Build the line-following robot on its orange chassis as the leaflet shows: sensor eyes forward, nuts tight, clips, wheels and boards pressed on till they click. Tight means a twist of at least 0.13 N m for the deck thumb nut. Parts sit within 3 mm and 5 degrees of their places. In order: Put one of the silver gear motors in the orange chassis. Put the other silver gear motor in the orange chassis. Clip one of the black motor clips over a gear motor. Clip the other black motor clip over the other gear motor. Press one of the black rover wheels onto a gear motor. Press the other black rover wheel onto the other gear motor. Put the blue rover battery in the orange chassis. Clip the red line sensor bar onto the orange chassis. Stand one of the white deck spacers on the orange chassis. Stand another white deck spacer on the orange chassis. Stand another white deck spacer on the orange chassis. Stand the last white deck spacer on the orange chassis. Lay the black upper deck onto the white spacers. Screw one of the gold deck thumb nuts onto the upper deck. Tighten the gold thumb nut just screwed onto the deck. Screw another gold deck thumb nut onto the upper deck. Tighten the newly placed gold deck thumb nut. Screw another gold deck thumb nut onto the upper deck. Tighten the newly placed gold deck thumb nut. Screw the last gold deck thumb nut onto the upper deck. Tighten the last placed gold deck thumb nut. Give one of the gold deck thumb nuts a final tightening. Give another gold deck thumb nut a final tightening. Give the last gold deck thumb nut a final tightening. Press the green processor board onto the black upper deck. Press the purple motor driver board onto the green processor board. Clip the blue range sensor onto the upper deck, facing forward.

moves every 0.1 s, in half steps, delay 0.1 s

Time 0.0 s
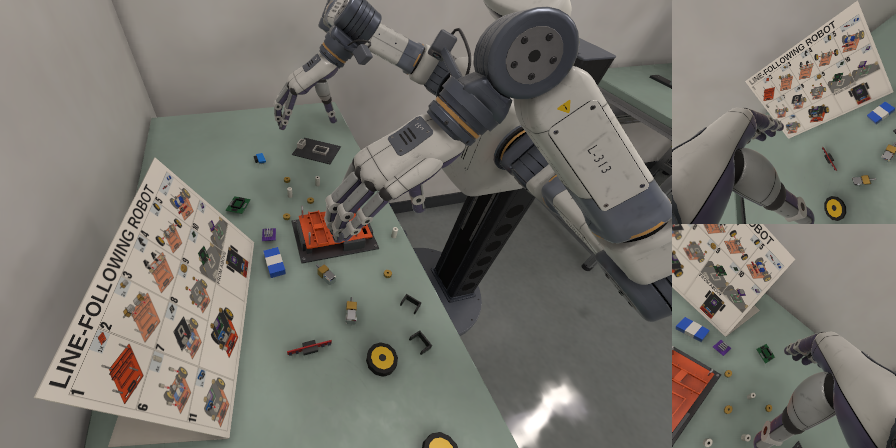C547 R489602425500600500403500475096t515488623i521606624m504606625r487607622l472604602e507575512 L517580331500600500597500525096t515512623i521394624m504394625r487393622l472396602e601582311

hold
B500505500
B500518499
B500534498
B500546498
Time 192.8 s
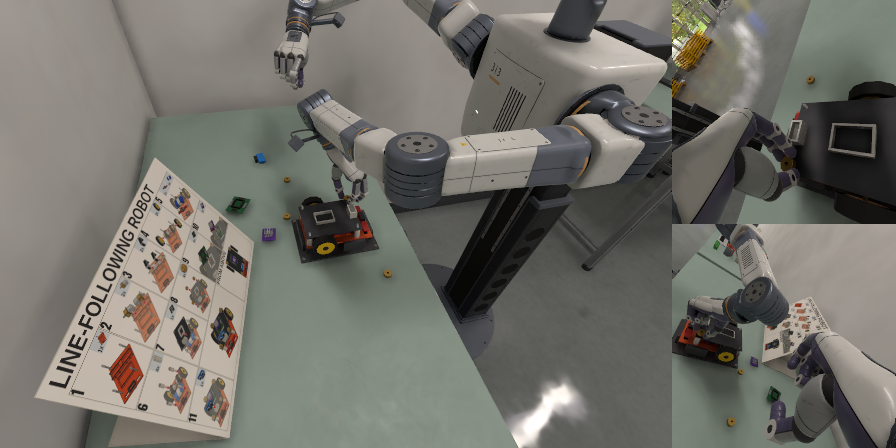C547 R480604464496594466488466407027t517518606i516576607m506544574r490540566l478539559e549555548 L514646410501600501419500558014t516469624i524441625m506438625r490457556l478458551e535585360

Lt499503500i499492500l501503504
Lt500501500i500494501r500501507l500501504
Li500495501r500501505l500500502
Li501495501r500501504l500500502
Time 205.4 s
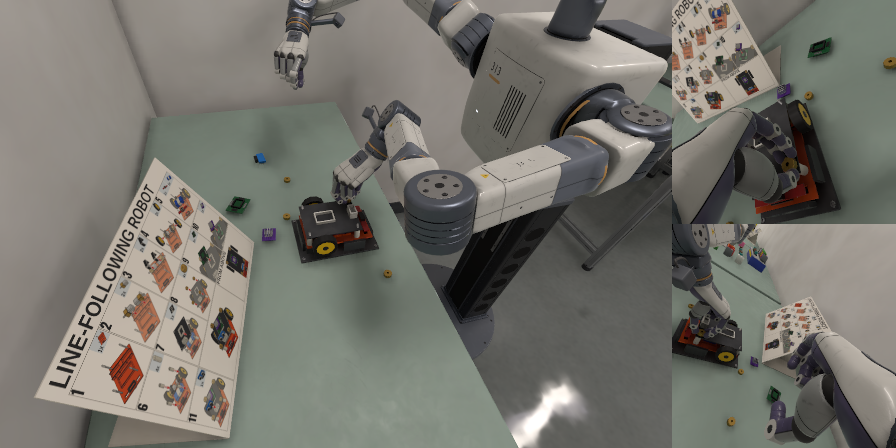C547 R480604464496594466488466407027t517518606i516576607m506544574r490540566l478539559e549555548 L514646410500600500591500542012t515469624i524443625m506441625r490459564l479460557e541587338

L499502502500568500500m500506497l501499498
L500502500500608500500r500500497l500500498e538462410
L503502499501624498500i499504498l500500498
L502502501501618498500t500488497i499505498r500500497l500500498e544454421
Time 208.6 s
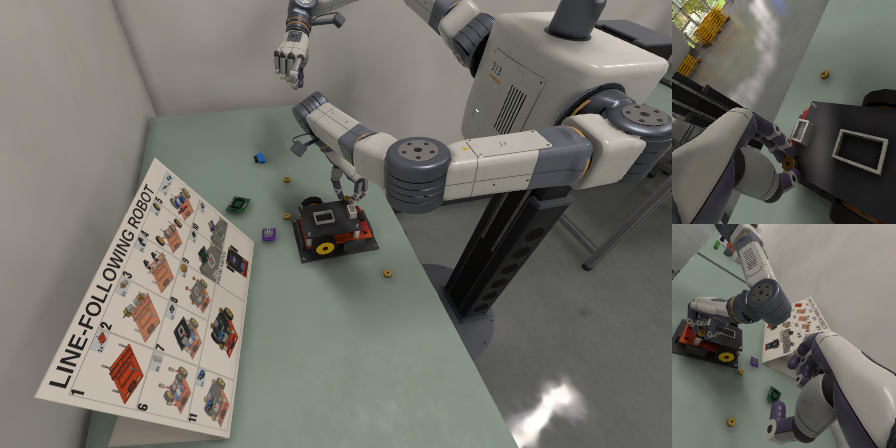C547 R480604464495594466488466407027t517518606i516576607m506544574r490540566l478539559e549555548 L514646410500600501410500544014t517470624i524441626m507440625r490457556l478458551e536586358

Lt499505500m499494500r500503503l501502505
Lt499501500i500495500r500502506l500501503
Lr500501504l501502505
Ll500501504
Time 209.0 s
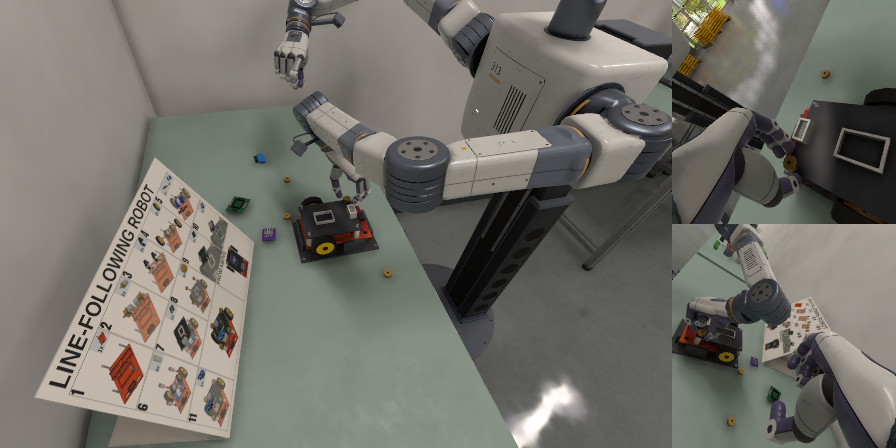C547 R480604464496594466488466407027t517518606i516576607m506544574r490540566l478539559e549555548 L514646411500600501410500544027t516475624i524433625m507433625r490460559l478460554e536586359

Lr500500502
L500500500500472500500r500500502
L500500500500426500500r500500502l501500502e503498464
L498502499500390500500r500500502e509490436
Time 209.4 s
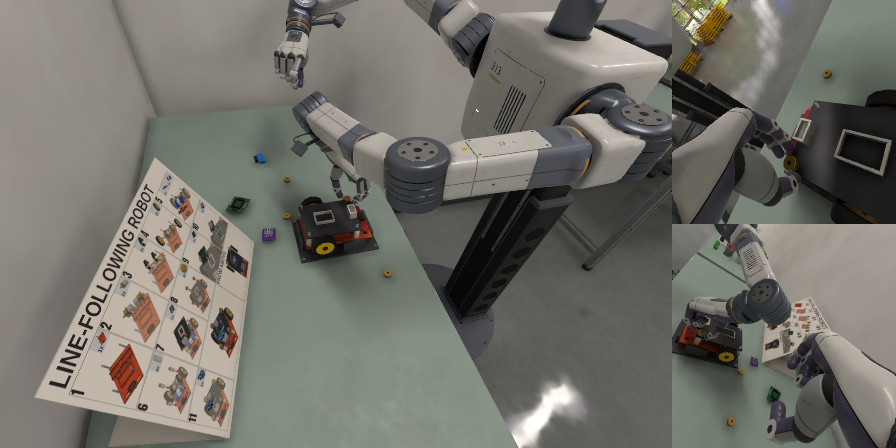C547 R480604464495594466488466407027t517518606i516576607m506544574r490540566l478539559e549555548 L514646411500600501407500537026t515474624i524433625m506433625r490460563l478461558e536587358

L499500497500376500500r500500502
L501498498500374500500r500500502
L502500501502374501500
L500498500502376501500
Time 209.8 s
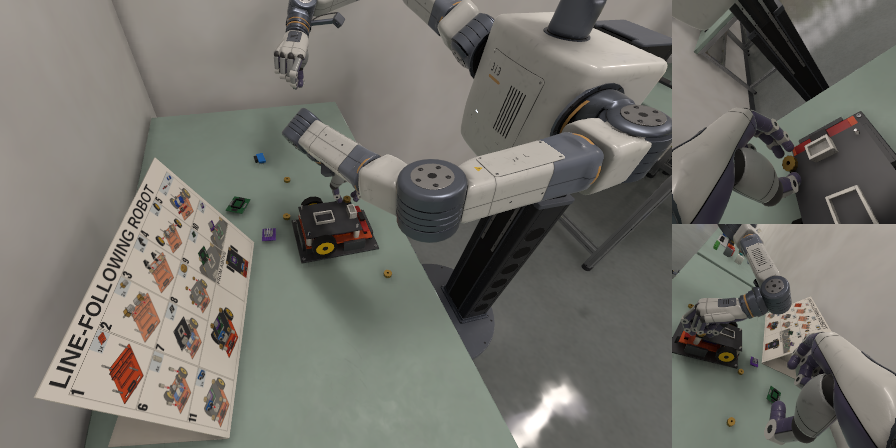C547 R480604464496594466488466407027t517518606i516576607m506544574r490540566l478539559e549555548 L514646410500600499410499457026t515474624i524433625m506433625r490460565l479461560e540587342

L500500500503376499500e552500398
L500498500503386499500
L501498503504402502500e535456437
L501498503504418502500e516416463
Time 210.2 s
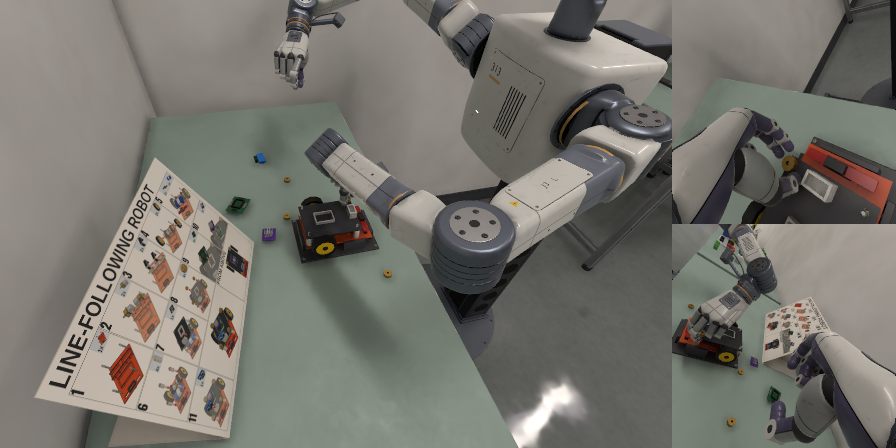C547 R480604464496594466488466407027t517518606i516576607m506544574r490540566l478539559e549555548 L514646410500600499474499403026t515474624i524433625m506433625r490460566l479461560e549588322

Re500500500 L499500502501426503500
L500500500500432500500
L502498501500442500500t500500501e499432508
L504502500500444500500
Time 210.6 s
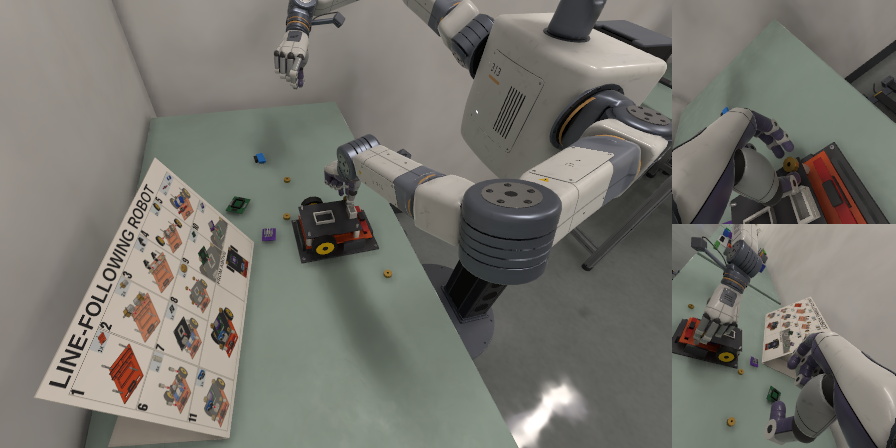C547 R480603464495594466488466407027t517518606i516576607m506544574r490540566l478539559e549555548 L513646411500600499528499404025t515473624i524433625m506433625r490460566l479461560e551571317

L503500499500444500500
L502500501500434500500
L498498499502422501500
L497498501502412501500
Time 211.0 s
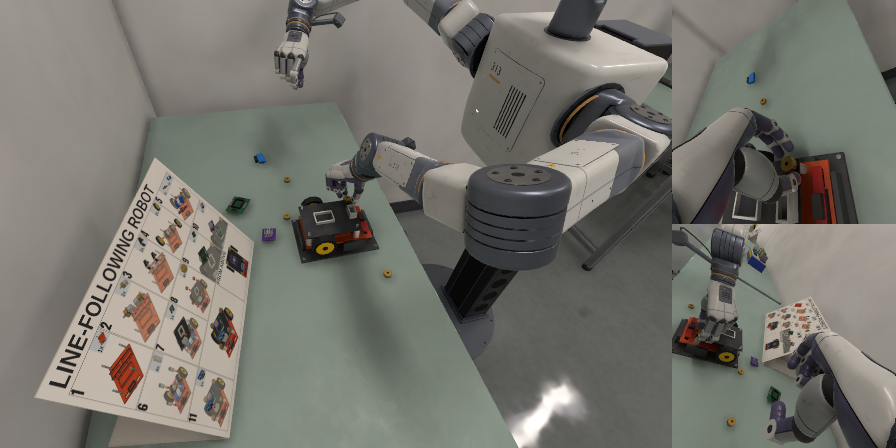C547 R480604464496594466488466407027t517518606i516576607m506544574r490540566l478539559e549555548 L514646411501600499565499424025t515473625i524433625m506433625r490460566l479461560e551568318

L497500501500398500500e471548542
L497500501499384502500e455536572
L497500501497378501500
L499500502498380499500
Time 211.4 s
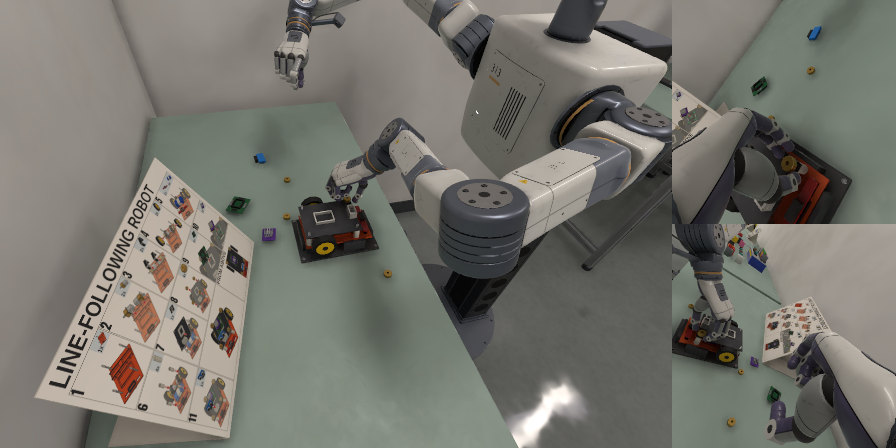C547 R480604464496594466488466407027t517518606i516576607m506544574r490540566l478539559e549555548 L514646410500600501599500485025t515473625i524433625m506433625r490460566l479461560e546578325

L502500501498418499500e472532573
L503500499497466501500
hold
hold
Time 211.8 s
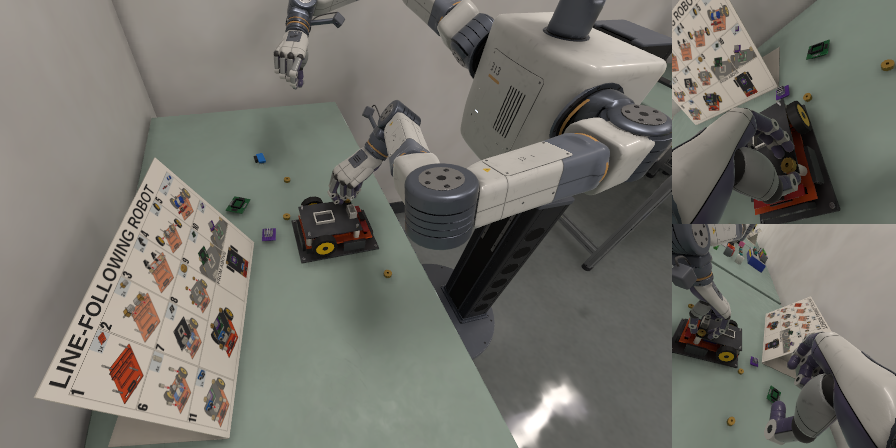C547 R480604464496594466488466407027t517518606i516576607m506544574r490540566l478539559e549555548 L513646411499600501591500541025t515473625i524433625m506433625r490460566l479461560e540584338

hold
Lt500494500i500504500m500505500
hold
Lt500494500i500505500m500505500
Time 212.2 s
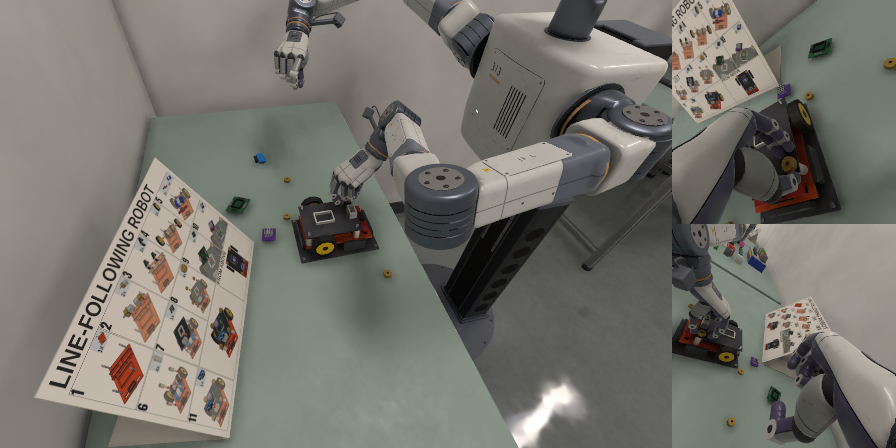C547 R480604464496594466488466407027t517518606i516576607m506544574r490540566l478539559e549555548 L514646411499600500591501542023t515472625i524434625m506434625r490460566l479461560e540584339

Lt500499499i500505500m500505500
Li500505500m500505500
Li500505500m500500499
Li500505500m500499499
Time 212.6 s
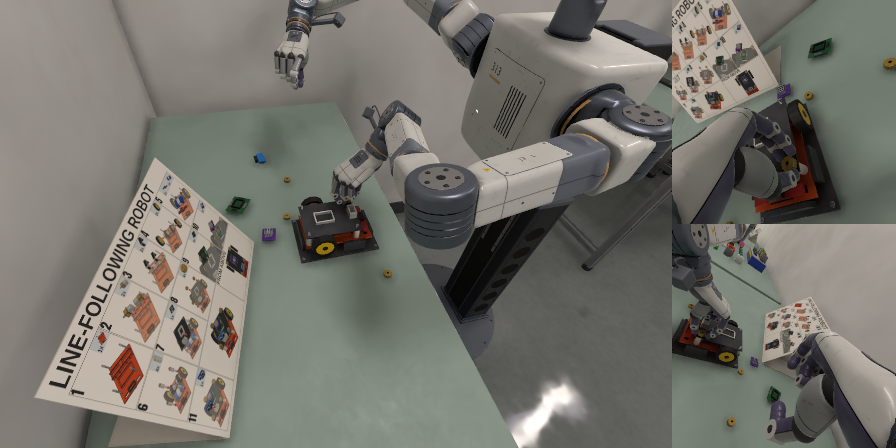C547 R480604464495594466488466407027t517518606i516576607m506544574r490540566l478539559e549555548 L514646411499600500591501542014t515469624i524440625m506439626r490460566l479461560e540584339

Lt499500500i500505500
Lt500494499i499502499m500504499r500500499l500500499
Lt501489497i498504497m500507498r500500497l500500497
L500502500501522498500t501492498i499503498m500505499
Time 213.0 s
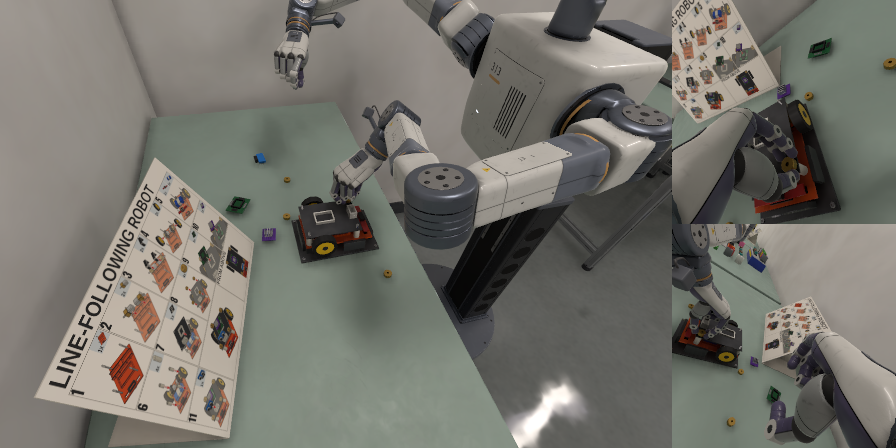C547 R480604464496594466488466407027t517518606i516576607m506544574r490540566l478539559e549555548 L514646411499600500591501542013t515469624i524443626m506439625r490460566l479461560e540584339

L500502500499570497500t501491498r500500497e521472444
L500500500500608500500t501490497i499505498m499505498r500500497l501499498
L501500498500622500500t500488496i499505498m499506498l501499498e546456407
L501502498502620501500t500486496i499506498r500500497l501499498
